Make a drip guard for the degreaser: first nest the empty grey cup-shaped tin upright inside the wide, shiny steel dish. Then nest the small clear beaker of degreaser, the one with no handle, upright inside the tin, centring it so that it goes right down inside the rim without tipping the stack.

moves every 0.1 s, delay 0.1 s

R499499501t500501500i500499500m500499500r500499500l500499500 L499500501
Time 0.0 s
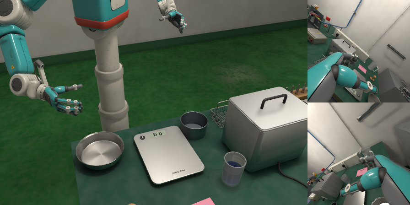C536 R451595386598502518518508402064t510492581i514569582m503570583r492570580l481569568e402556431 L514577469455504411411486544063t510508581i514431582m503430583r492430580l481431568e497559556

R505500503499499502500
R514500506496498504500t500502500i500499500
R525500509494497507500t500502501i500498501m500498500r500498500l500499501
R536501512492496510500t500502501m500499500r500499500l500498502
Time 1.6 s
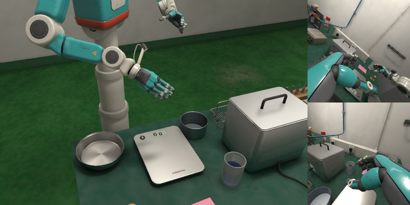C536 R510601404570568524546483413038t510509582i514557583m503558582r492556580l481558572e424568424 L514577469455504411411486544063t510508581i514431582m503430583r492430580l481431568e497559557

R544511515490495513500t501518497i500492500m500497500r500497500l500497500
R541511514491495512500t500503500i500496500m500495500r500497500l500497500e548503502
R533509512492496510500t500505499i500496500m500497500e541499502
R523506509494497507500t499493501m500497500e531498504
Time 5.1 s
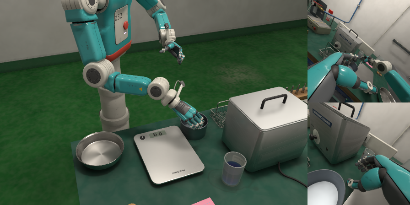C536 R533637412549586516559481421031t510510582i514551583m503551582r492552580l482552572e453607436 L514607470455504411411486544063t510508581i514431582m503430583r492430580l481431568e499588557

R503510504
R508520507499500500500t500501500r500498500l500498500e513497502
R509524508t501512498i500494499m500497500
R507524506t500505500i500495500m500496500r500495500l500495500
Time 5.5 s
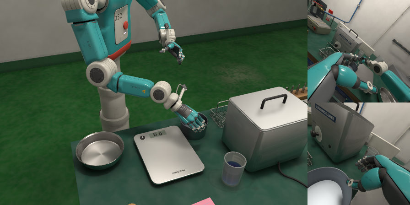C536 R535643413549586515559481421031t510511582i514551583m503551582r492551580l482552572e456606437 L514607470455504411411486544063t510508581i514431582m503430583r492430580l481431568e499588557

R505522506m500495500
R503518504t501509498i500495499m500497499
R500510502t501500500i500499500m499500500
Rt500498500m500499500
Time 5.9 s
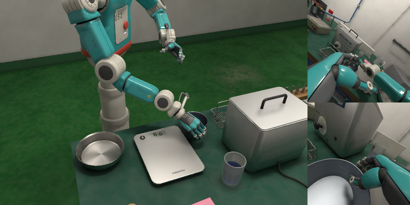C536 R538652415549586515559481421016t510520581i514545582m503546582r492547580l481547572e463605440 L514607470455504411411486544063t510508581i514431582m503430583r492430580l481431568e499588557

Rt499495501
Rt499502500i500496500m500496500r500495500l500495500
R499499500t500504500i500496500m500496500
Ri500496500m500496500r500495500l500495500
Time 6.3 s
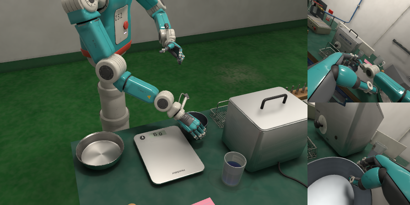C536 R538652416549586515559481421016t510518582i514544583m503544582r492544580l481545572e463605440 L514607470455504411411486544063t510508581i514431582m503430583r492430580l481431568e499588557

Rt500503500i500496500m500496500r500495500l500495500
Rt500503500i500496500m500496500r500495500l500495500
Ri500496500m500496500r500495500l501495500
Rt500503500i500495500m500496500r500495500l501494500
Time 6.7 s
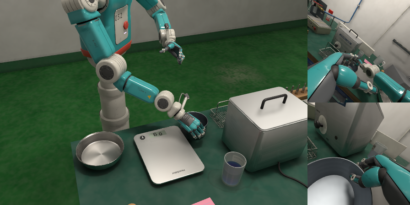C536 R538652416549586515559481421007t510522582i514539583m502539582r492538580l481539572e463604440 L514607470455504411411486544063t510508581i514431582m503430583r492430580l481431568e499588557

Rt500503500i500495500m500495500r500495500
Rt500504500i500495500m500495500
Rt499500500i500499499m500497500r500496500l500498500
Rt501515494i499491496m500498498l500498500
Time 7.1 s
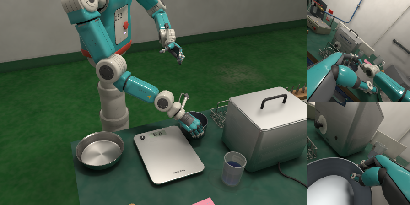C536 R538652416549586515559481421002t510524582i514536584m502534583r492533581l482534572e463604440 L514607470455504411411486544063t510508581i514431582m503430583r492430580l481431568e499588557

Rt504528483i498483490m501495496
R498498500t506535472i498479486m501492494
R498492500t505533474m501494496
R499485499t504531476i497476485m500491495r500498500l500498500 L498499500
